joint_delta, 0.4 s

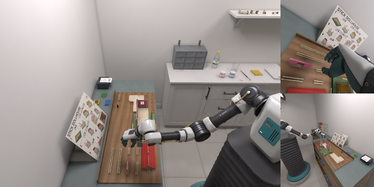R joints 39 8 64 -14 -69 32, 638 -359 167, 4 -3 -100, 83 -55 5, 24, tips 15 27 125, 21 66 126, 4 66 125, -12 67 122, -27 69 110. Torso joints 457. Base. Camera 790 281 1119, -26 -73 -63, -94 33 0

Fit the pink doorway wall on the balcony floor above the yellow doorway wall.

R512452424515600415499t500500500i500500500m500501499r500500500l500500500 B500500500
